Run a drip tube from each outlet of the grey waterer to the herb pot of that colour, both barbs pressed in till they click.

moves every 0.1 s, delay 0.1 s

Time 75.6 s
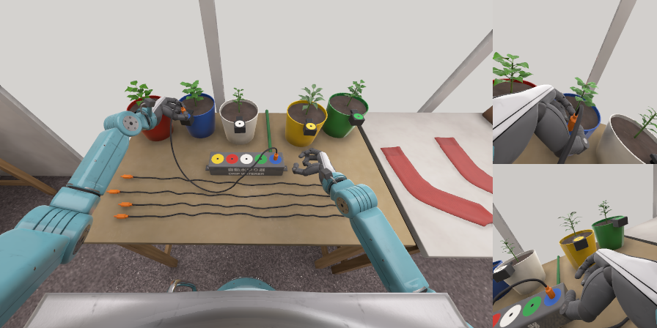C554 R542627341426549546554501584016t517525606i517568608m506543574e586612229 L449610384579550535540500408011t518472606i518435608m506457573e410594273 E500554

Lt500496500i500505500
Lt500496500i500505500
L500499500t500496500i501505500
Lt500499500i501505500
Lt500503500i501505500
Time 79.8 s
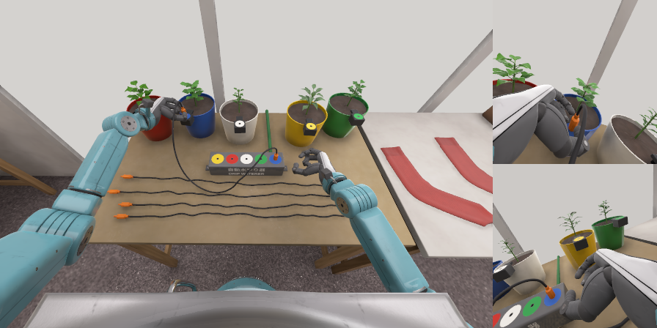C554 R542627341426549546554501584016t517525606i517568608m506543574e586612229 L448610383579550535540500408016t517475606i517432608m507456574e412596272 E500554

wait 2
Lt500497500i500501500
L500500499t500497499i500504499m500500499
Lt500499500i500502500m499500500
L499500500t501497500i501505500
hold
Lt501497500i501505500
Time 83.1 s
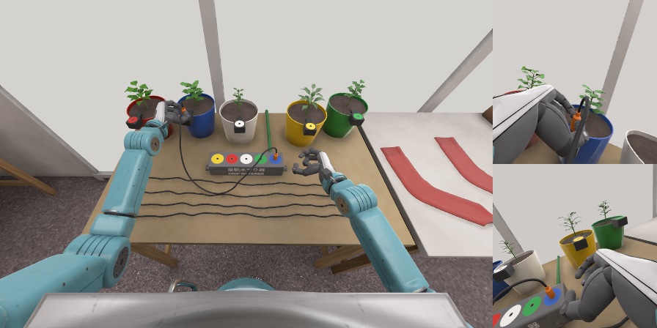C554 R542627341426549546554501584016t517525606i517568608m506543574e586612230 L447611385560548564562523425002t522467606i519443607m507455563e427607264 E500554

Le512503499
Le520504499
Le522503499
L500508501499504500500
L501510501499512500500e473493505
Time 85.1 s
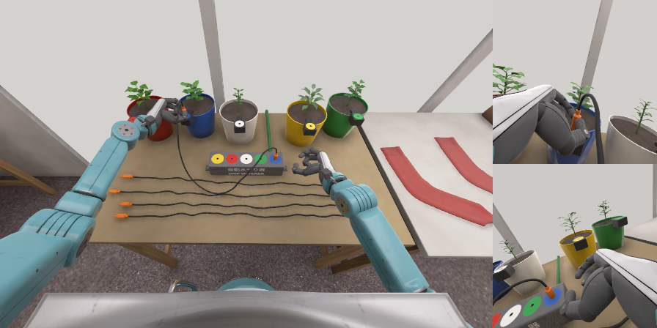C554 R542627342426549547554501584016t517525606i517568608m506543574e586612230 L447612385577548543533528410001t525465606i519443607m507455563e411596273 E500554

L503513498495488498500
L502513498492488496500
L501513498493486498500
L500514497497483500500
L499514497499487501500
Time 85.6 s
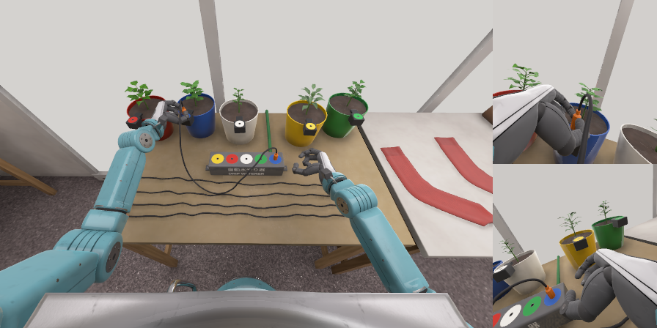C554 R542627342426549546554501584016t517525606i517568608m506543574e586612230 L447612385565548559555523420001t524465606i519443607m507455563e423605266 E500554

L499514497498494500500
hold
L500514498
hold
L501514499496507499500
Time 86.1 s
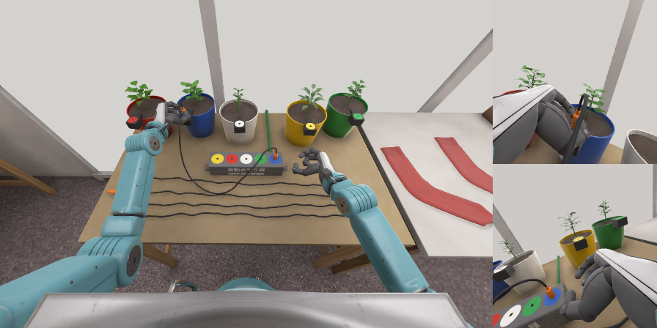C554 R542627341426549546554501584016t517525606i517568608m506543574e586612230 L446612385560547565562524425001t525465606i518443607m507455563e433608264 E500554

L501514500494514498500e454486508
L500514499497516500500
L500513497502514502500
L500514496504513504500e464482505
L498514497503512504500e474482508
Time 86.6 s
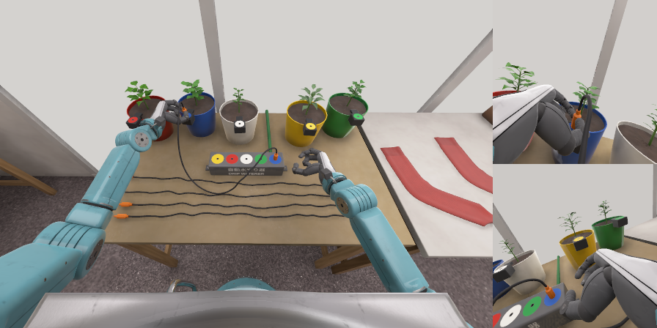C554 R542627341426549546554501584016t517525606i517568608m506543574e586612230 L447612385572547551544526414001t525465606i518442608m507455563e415601268 E500554

L498514499499513502500e490487510
L500514499497514501500
L502513498498511500500
hold
hold
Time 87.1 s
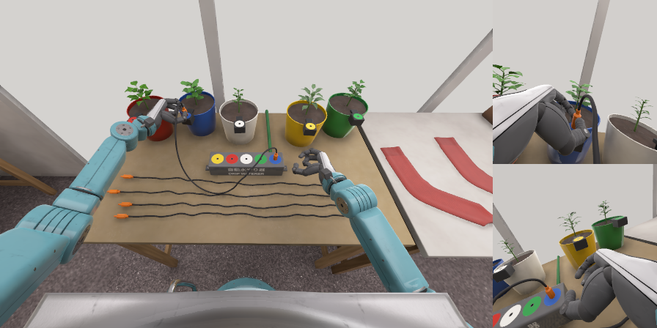C554 R542627341426549546554501584016t517525606i517568608m506543574e586612229 L447613385580547537526529408001t525465606i518442608m507455563e410594273 E500554

hold
hold
hold
hold
hold
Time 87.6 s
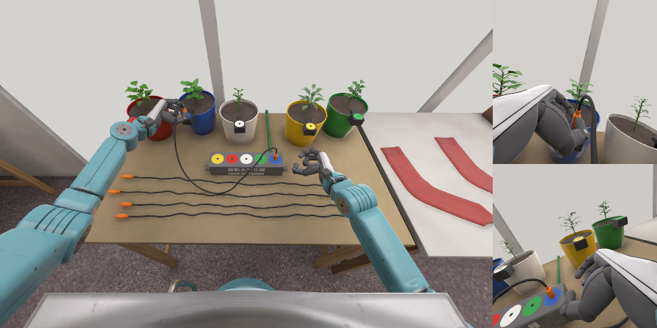C554 R542627341426549546554501584016t517525606i517568608m506543574e586612230 L447613385580547537526529408001t524465606i518442608m507455563e411594274 E500554

hold
hold
hold
hold
L499509497495495500500
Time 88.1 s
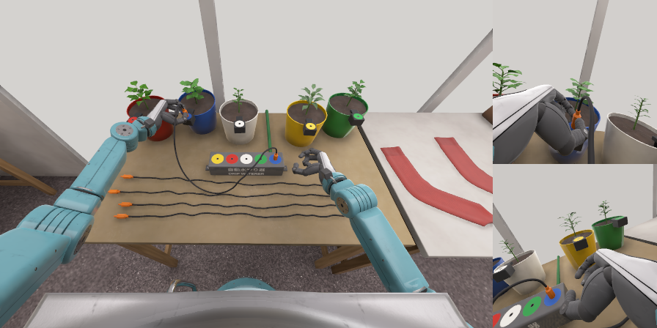C554 R542627341426549546554501584016t517525606i517568608m506543574e586612229 L448613385580547537526529408001t524465606i518442608m507455563e411595274 E500554

L499508497493489499500e490502490
L500507496493487498500e499509488
L503504496494487497500e515518487
L502503497494486497500e529523487
L500503497493484497500i505520486
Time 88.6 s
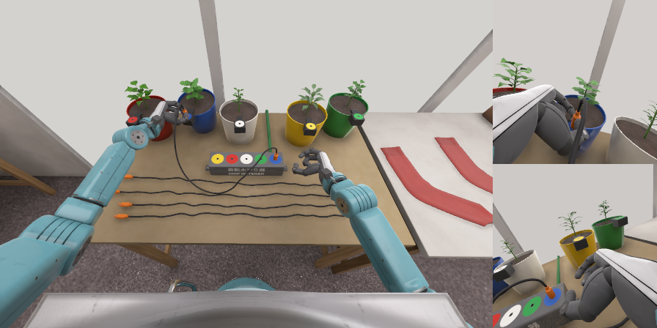C554 R542627341426549546554501584016t517525606i517568608m506543574e586612229 L448613384573548548544520412002t522465606i518441609m507455563e411598269 E500554

L498502496491482495500
L498502496490490495500e520508497
L498501498492504496500
L498500499494515497500
L498500498496519498500
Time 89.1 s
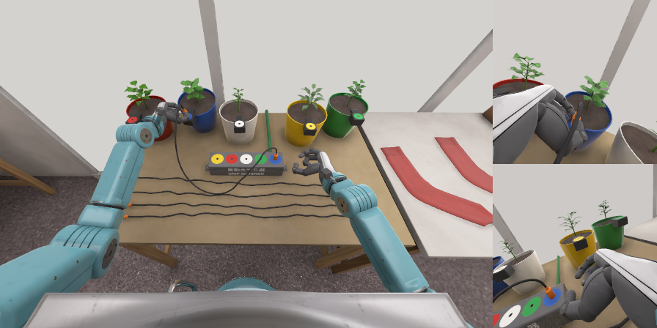C554 R542627341426549546554501584016t517525606i517568608m506543574e586612229 L448613384571550549554505416002t520465607i518441610m507455563e422603267 E500554

L498500497497514499500
L498499497498507499500
hold
hold
Lt503482488i505521484
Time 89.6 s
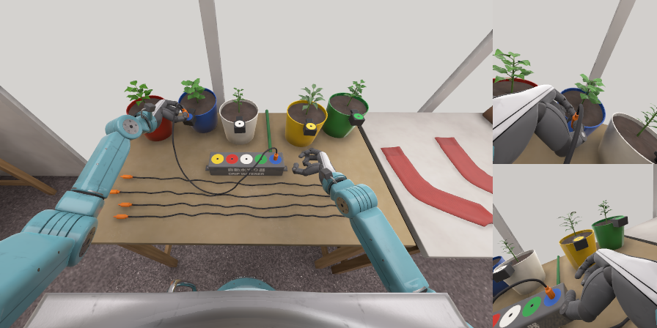C554 R542627341426549546554501584016t517525606i517568608m506543574e586612229 L448612384579550536540502408002t519465607i518440610m507455563e412596272 E500554

hold
hold
hold
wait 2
L499500497499494500500
L499499498499489500500t504482488
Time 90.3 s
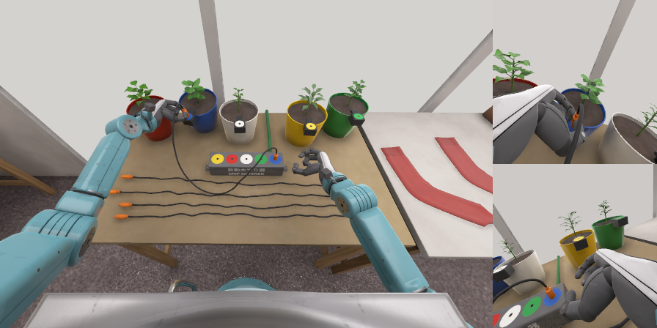C554 R542627341426549546554501584016t517525606i517568608m506543574e586612229 L448612384579550536540502408002t519465607i518440610m507455563e412596272 E500554

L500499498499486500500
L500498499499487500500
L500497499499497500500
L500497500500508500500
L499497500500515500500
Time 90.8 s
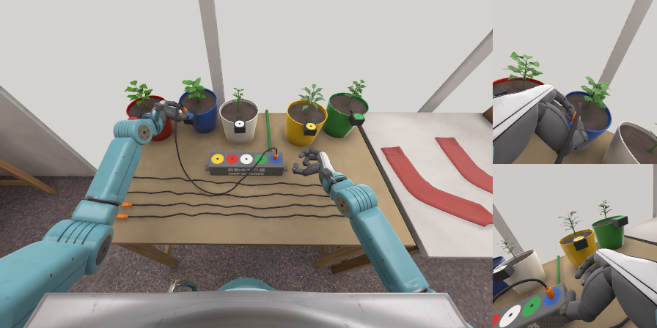C554 R542627341426549546554501584016t517525606i517568608m506543574e586612229 L448612385572550548554502416002t521465607i518441610m507455563e418601269 E500554

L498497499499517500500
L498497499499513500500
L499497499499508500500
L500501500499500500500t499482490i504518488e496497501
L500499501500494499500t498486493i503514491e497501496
